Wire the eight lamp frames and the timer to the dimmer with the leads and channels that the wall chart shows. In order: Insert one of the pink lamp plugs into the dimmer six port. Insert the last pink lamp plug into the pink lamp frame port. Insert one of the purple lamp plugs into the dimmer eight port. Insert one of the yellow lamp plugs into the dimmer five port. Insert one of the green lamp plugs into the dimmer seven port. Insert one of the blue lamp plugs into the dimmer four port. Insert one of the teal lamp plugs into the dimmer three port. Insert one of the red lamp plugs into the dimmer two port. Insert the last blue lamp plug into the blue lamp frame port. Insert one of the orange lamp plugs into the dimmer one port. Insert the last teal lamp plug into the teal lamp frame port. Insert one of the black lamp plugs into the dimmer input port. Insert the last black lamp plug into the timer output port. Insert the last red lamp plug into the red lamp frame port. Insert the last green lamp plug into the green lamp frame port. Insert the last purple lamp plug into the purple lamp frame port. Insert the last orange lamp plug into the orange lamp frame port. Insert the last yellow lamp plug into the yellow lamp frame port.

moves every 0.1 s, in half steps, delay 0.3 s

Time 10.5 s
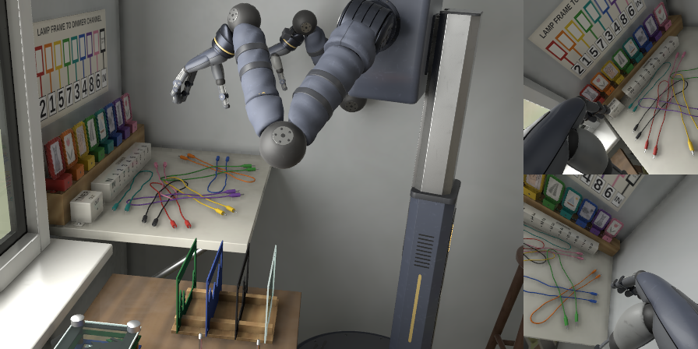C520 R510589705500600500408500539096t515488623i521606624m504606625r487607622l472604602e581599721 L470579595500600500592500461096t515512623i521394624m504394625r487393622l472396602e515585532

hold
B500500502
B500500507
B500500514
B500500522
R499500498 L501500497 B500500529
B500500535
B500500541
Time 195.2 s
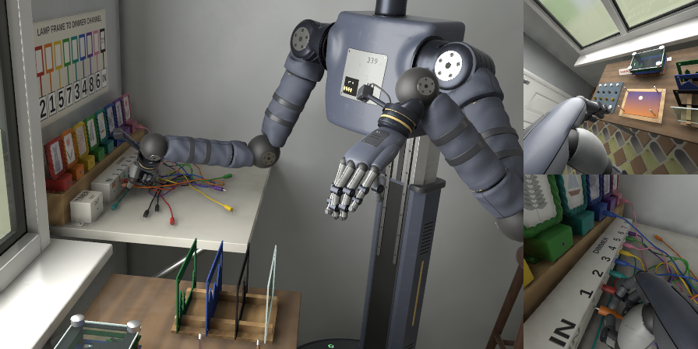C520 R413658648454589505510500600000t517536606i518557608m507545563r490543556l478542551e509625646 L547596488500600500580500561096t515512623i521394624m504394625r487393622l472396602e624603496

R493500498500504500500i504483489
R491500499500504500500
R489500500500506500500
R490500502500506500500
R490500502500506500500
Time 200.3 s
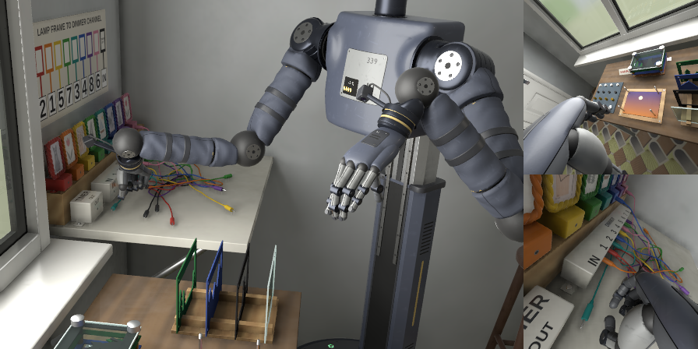C520 R417653618483599502511500599004t517534606i518561608m507544574r490541566l479539560e497615620 L547596488500600500580500561096t515512623i521394624m504394625r487393622l472396602e624603496

R462510508
R460516507
R470526505
R484534502
R492532501
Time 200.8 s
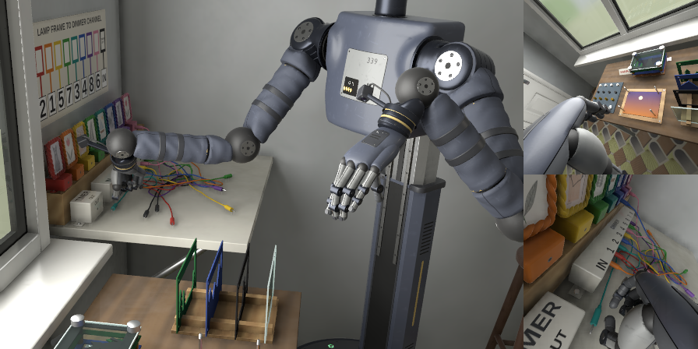C520 R410655619483599502511500599004t517534606i518561608m507544574r490541566l479539560e491611620 L547596488500600500580500561096t515512623i521394624m504394625r487393622l472396602e624603496

R496524501
R504514500
R510508498
R520502497
R531500497
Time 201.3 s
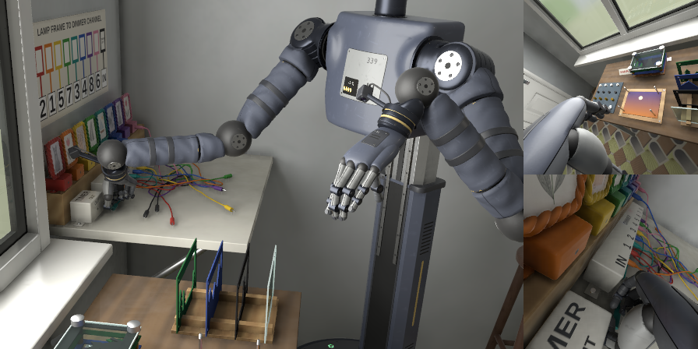C520 R407662620483599502511500599004t517534606i518561608m507544574r490541566l479539560e489609620 L547596488500600500580500561096t515512623i521394624m504394625r487393622l472396602e624603496

R537500497
R533498496
R525490497
R514478497
R506472500
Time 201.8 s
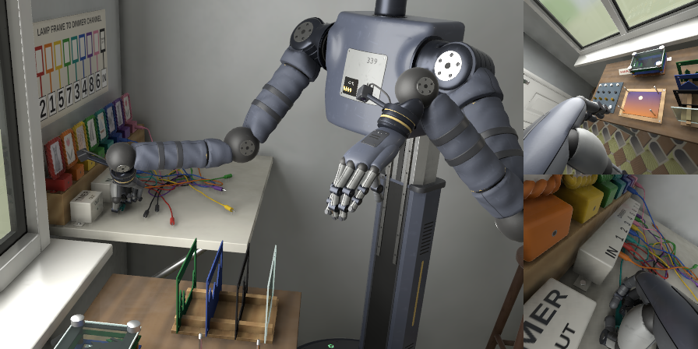C520 R414663619483598502511500599004t517534606i518561608m507544574r490541566l479539560e496614620 L547596488500600500580500561096t515512623i521394624m504394625r487393622l472396602e624603496

R498472501
R498484501
R498494501
hold
hold
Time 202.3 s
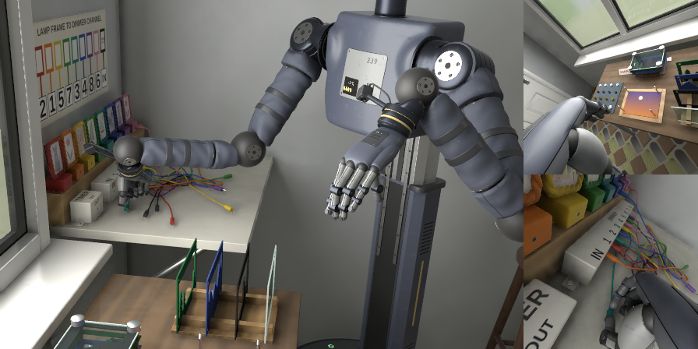C520 R416657618483598502511500599004t517534606i518561608m507544574r490541566l479539560e498615620 L547596488500600500580500561096t515512623i521394624m504394625r487393622l472396602e624603496

R500488500500498500500t500497500i499502500
R501472502501494502500
R501450502501490502500i500502500
R503432501499486503500
R503424503500480504500
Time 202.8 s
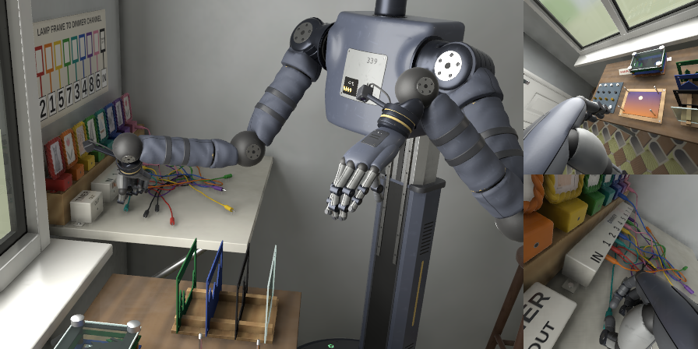C520 R416655618483598502510500600006t517532606i518562608m507544574r490541566l479539560e498616620 L547596488500600500580500561096t515512623i521394624m504394625r487393622l472396602e624603496

R502430506500474506500e504512526
R502450506500464506500e513518540
R505470507499454509500
R505488509496444512500
R504498511494438513500e544534577
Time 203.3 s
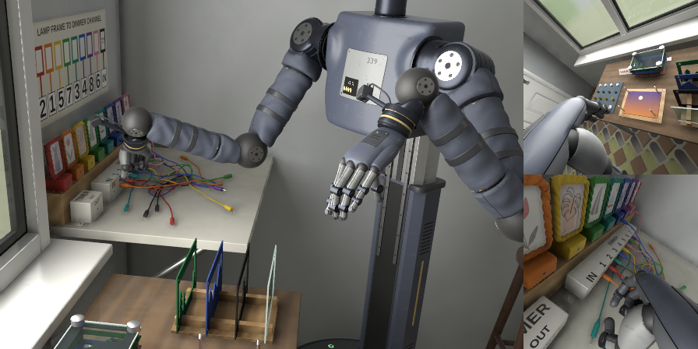C520 R417637619478598498491500600008t517531606i518563608m507544574r490541566l479539560e500619626 L547596488500600500580500561096t515512623i521394624m504394625r487393622l472396602e624603496

R504502511494436513500e540526594
R504502511492436512500e538516597
R502502512491436510500e537508593
R502502510488436509500e532502591
R502502510488436507500
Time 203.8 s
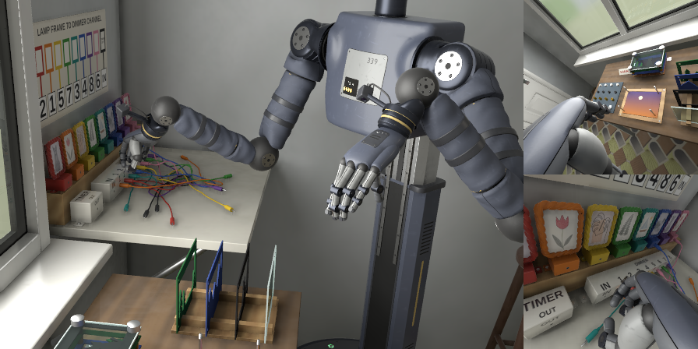C520 R418635621474595480439500580008t517531606i518563608m507544574r490541566l479539560e511626647 L547596488500600500580500561096t515512623i521394624m504394625r487393622l472396602e624603496

R500504511488436507500
R500512511487442505500
R500522511486452503500
R499540509490466502500
R498558507494480500500
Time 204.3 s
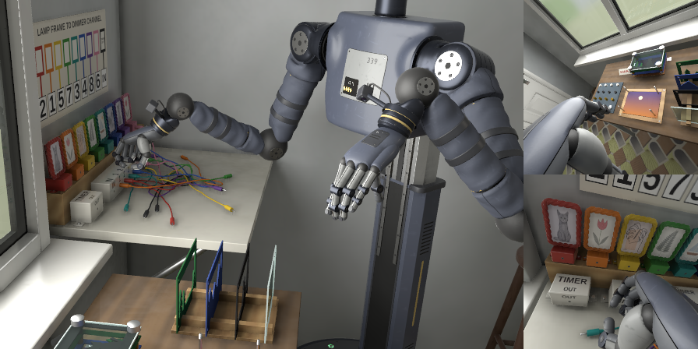C520 R419635623486590459405500531008t517531606i518563608m507544574r490541566l479539560e516623670 L547596488500600500580500561096t515512623i521394624m504394625r487393622l472396602e624603496

R500568506496488500500
R500566504498490501500
R501550504498494501500
R501530502498496501500
R501514502
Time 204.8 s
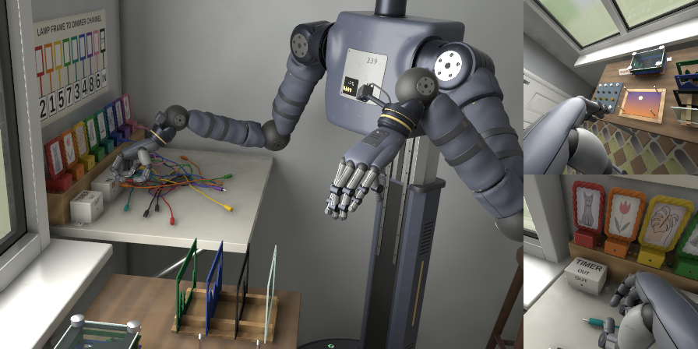C520 R419649624497587451400500506008t517531606i518563608m507544574r490541566l479539560e518621677 L547596488500600500580500561096t515512623i521394624m504394625r487393622l472396602e624603496

hold
hold
R500500500
R499502498
R496510489500494506500
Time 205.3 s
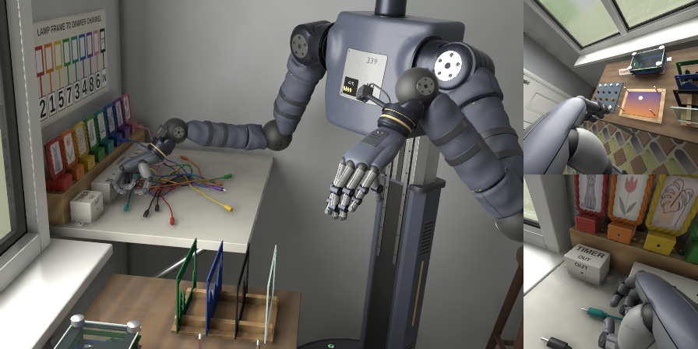C520 R419654624498587450400500503008t517531606i518563608m507544574r490541566l479539560e519621678 L547596488500600500580500561096t515512623i521394624m504394625r487393622l472396602e624603496

R490520480500486511500
R490528478500486513500
R490530480500488511500
R495528487
R498520494499498503500
R503510497
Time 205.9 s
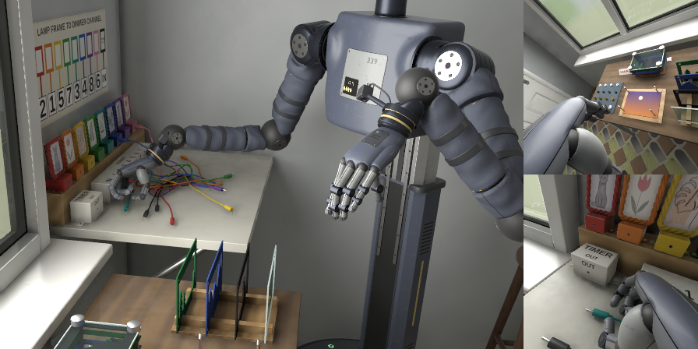C520 R417659620496586450400493495008t517531606i518563608m507544574r490541566l479539560e517621677 L547596488500600500580500561096t515512623i521394624m504394625r487393622l472396602e624603496

R502506499
Rt500499501
hold
Rt500503501i500496500
Rt500504501i501495500
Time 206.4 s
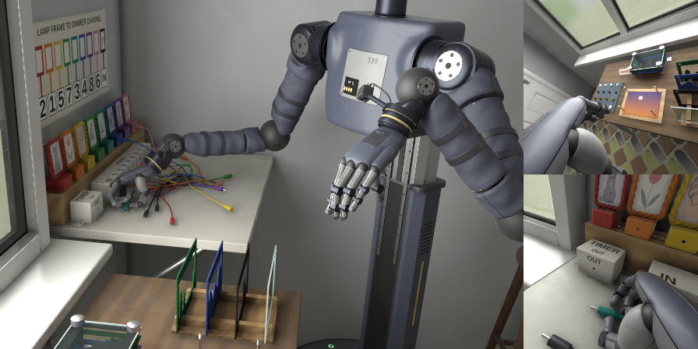C520 R417662619495586449401491493007t518532605i518563608m507544574r490541566l479539560e517621676 L547596488500600500580500561096t515512623i521394624m504394625r487393622l472396602e624603496

Ri501495500
Ri500495500
Rt499498500i500499499
Rt499500499i500497498m500500499r500500499l500500499
Rt500504498i501495497m500500497r500500497l500500497
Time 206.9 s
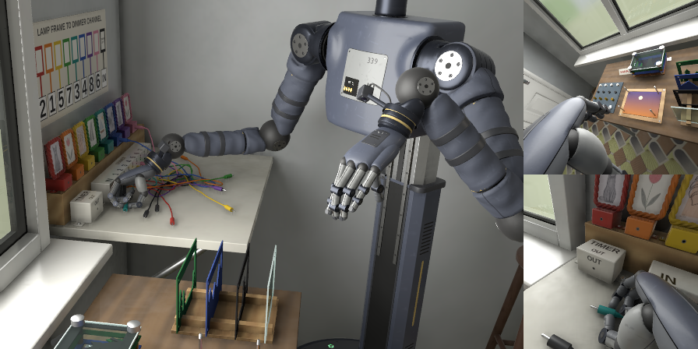C520 R417662619495586449401491493001t518535606i519558609m507544574r490541566l479539560e517621676 L547596488500600500580500561096t515512623i521394624m504394625r487393622l472396602e624603496

Rt500505498i501494497
Rt500506498i501494497m500500497r500500497l501500497
Rt500506498i501494497m500500497r500500497
Rm500500497l500500498
Rm500500497r499500497l500500498
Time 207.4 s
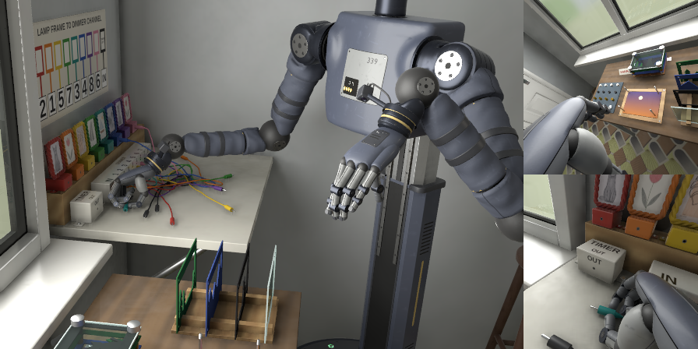C520 R417663619495586449401491493000t518535605i519557607m507544571r491540563l479540557e517621676 L547596488500600500580500561096t515512623i521394624m504394625r487393622l472396602e624603496

Rm500500497l500500498
R502502499t500507497i501492497m500500497r500501497l500501498
R503496501t500508496i501492496m500500497l500501498
R503484501t501509496i502491496m500500497r500501498l500501498
R502460499t501508497i502492496m500501498r500501498
R504438500t500505498i501495498l500501499
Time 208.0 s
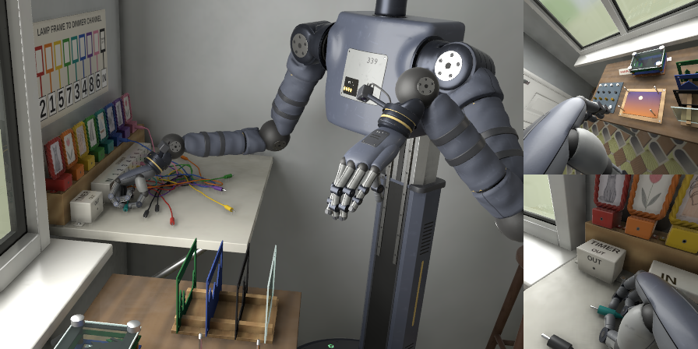C520 R417662619496586449401491493000t518535606i519556608m507544565r490541558l479540553e517621676 L547596488500600500580500561096t515512623i521394624m504394625r487393622l472396602e624603496

R510426503500502500500t500504498i500496498r499501499
R514424508502508499500t500505498r499501500
R510438522502522499500
R507460540499538498500t501506497i501495497
R502478557499552496500t501507497i501494497
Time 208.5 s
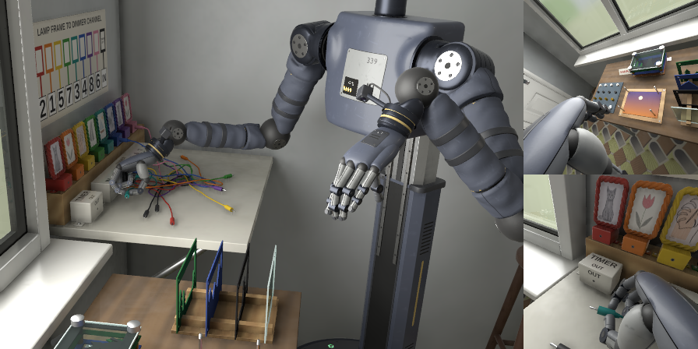C520 R419648619495586450401491494001t518535606i519556608m507545563r490542556l478542551e518621679 L547596488500600500580500561096t515512623i521394624m504394625r487393622l472396602e624603496

R499488566500560496500t501508496i501493496
R496492570500564496500t501509496i502492496
R496494568500566496500t501510495i502491495
R497496567500566496500e504514449
R496496568499566498500t501509495e492504473
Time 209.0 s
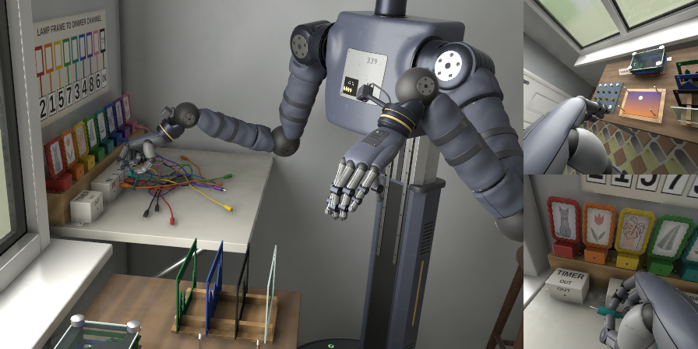C520 R419640633476587456407493537001t518535606i519556608m507545563r490543556l478542551e527626668 L547596488500600500580500561096t515512623i521394624m504394625r487393622l472396602e624603496

R494494569499566498500r500501499e478498491
R494494570499566496500e470498482
R494494570499566496500e463500463
R495494566499564496500e457498454
R492496563499564496500e450494457
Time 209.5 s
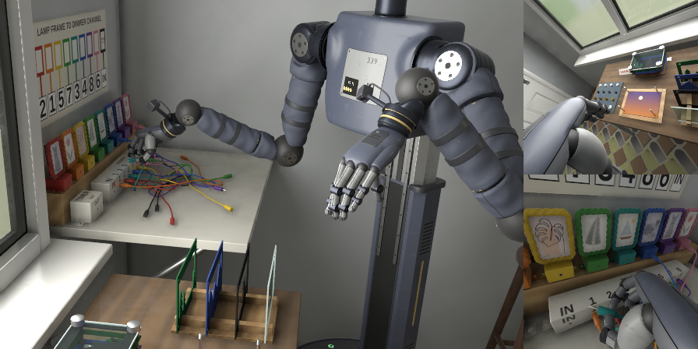C520 R417638653457587476446496584000t518535606i519556608m507545563r490543556l478542551e524628660 L547596488500600500580500561096t515512623i521394624m504394625r487393622l472396602e624603496

R487496563497560499500e444488465
R477500552497548499500e443484474
R465506539499532498500t501508496i501493496e444480472
R459510522499516498500t501507496e451482478
R459510509500506500500t501506497i500494497
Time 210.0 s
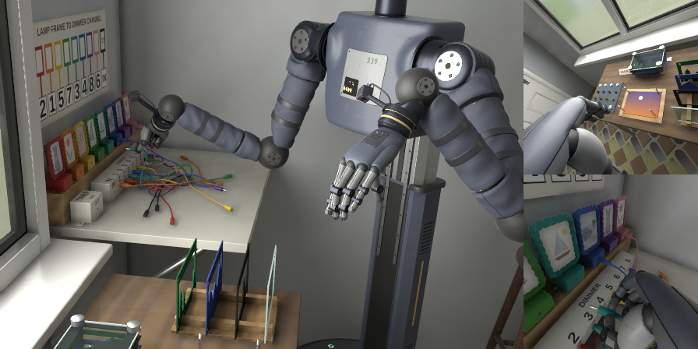C520 R415637672452588500500500600000t518535606i519556608m507545563r490543556l478542551e511626650 L547596488500600500580500561096t515512623i521394624m504394625r487393622l472396602e624603496

R470504505t501505497i500495497
R484500502t501504498i501496498
R494500500i501496498
Rr500500501
Rm500500501
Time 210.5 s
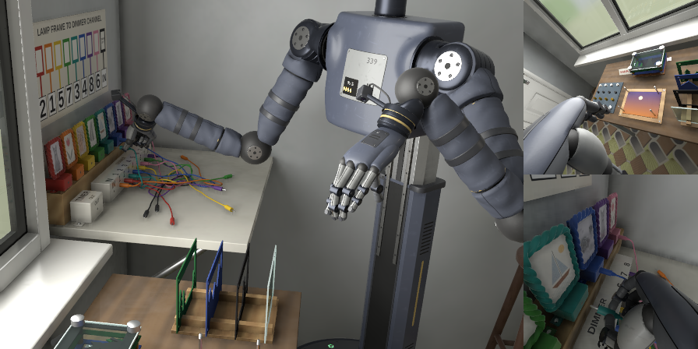C520 R405639676453588505511500599001t518535606i518556608m507545563r490543556l478542551e502622647 L547596488500600500580500561096t515512623i521394624m504394625r487393622l472396602e624603496

hold
hold
hold
R496498500500500496500
R492496501500500494500
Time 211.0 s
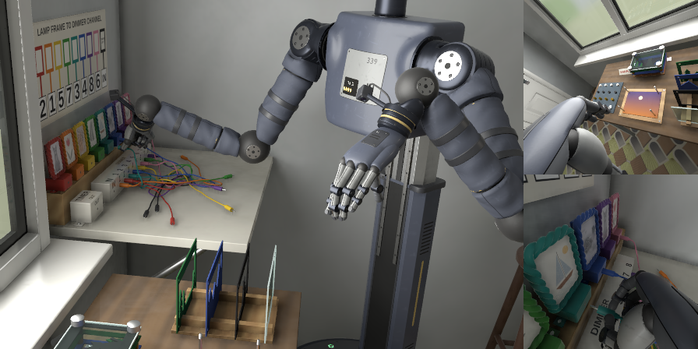C520 R405639676453588505511500599001t519535606i519556608m507545564r490543557l478542551e502622647 L547596488500600500580500561096t515512623i521394624m504394625r487393622l472396602e624603496

R488496502500500496500
R488500502
R490500502
R492500501
hold
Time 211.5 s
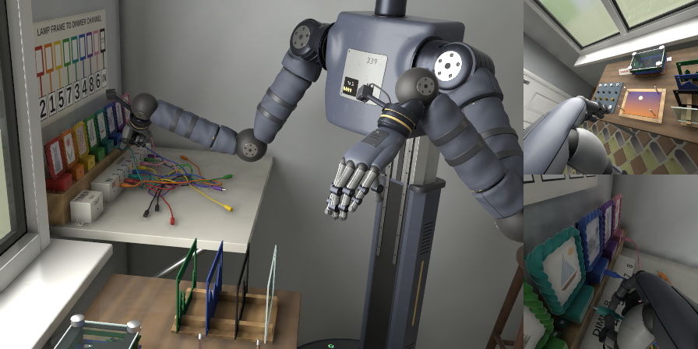C520 R403638676456589505511500599001t519535606i519556608m507545564r490543557l478542551e498620647 L547596488500600500580500561096t515512623i521394624m504394625r487393622l472396602e624603496

Rt500505498
Rt501506497i501495497m500500499
Rt501507497i501494497r500500499
Rt501509495i501492495
Rt502514492i503487492m500500501r500499500
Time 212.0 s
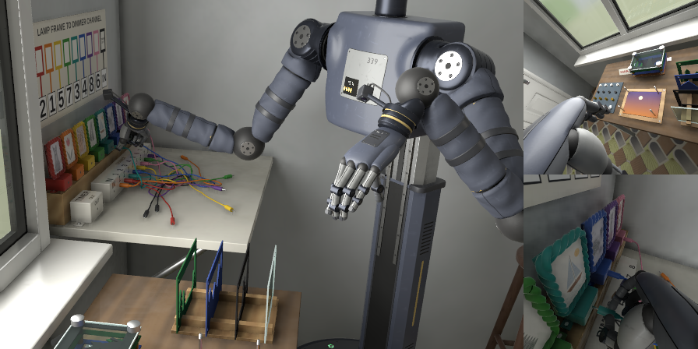C520 R402638676456589505511500599001t518535606i519556608m507545564r490543557l478542551e498620647 L547596488500600500580500561096t515512623i521394624m504394625r487393622l472396602e624603496

R496500501500502500500t502516491i503486491
R494500500500504500500t502517490i503485490m499500500r500501500
R492500501500504500500i504484490m500500499r500501499
R492500501500504500500
R489500500500506500500
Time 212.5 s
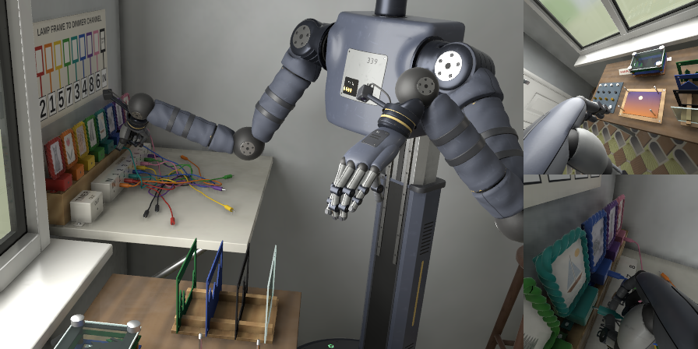C520 R401638677456589506512499599000t518535606i519556608m507545564r490542556l478542551e497620647 L547596488500600500580500561096t515512623i521394624m504394625r487393622l472396602e624603496

R490500502500506500500
R492500501500506500500
R490500502500506500500
R485500501500506500500
R484500502500506500500
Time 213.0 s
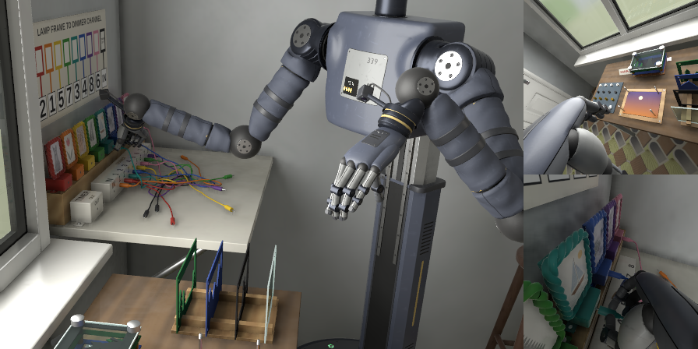C520 R400638676456589508517499599000t517536606i518556608m507545563r490543556l478542551e495618645 L547596488500600500580500561096t515512623i521394624m504394625r487393622l472396602e624603496

R482500503500506500500
R479500501500504500500
R477500502
R477500502t507517490i504483489
R481500501
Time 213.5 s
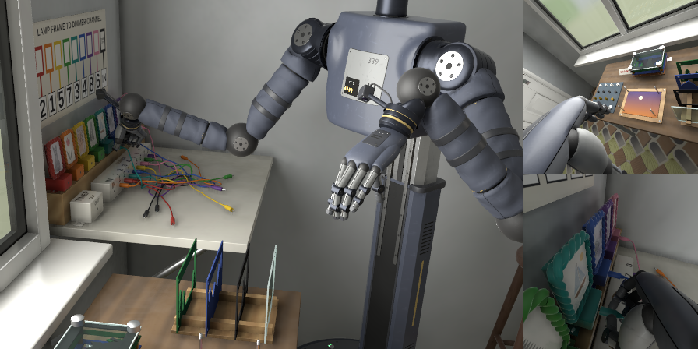C520 R399638676457590511523499597000t515536605i518557609m507545563r490543556l478542551e492616644 L547596488500600500580500561096t515512623i521394624m504394625r487393622l472396602e624603496

R483498500499500503500t505516491i504483488
hold
hold
hold
R487500500t505512494i503486492
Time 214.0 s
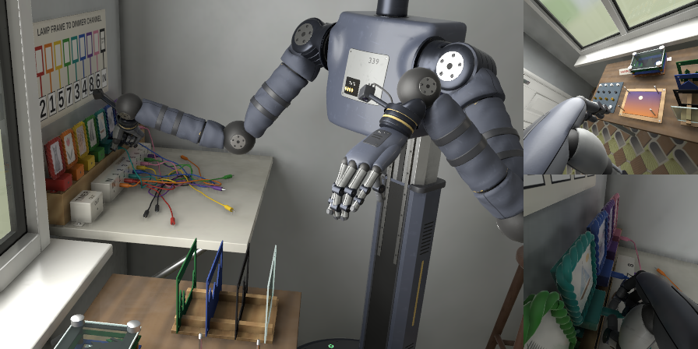C520 R398639677457590510523500597000t514536605i518557609m507545563r490543556l478542551e491615644 L547596488500600500580500560096t515512623i521394624m504394625r487393622l472396602e624603496

R489500500t502504498i501495497
R494500500t500499500i500501500
R498500501t500497501i500502500
R504502499t500496501i500503500
R506502498t500495501i500504500
R506500500t500498500i499503500
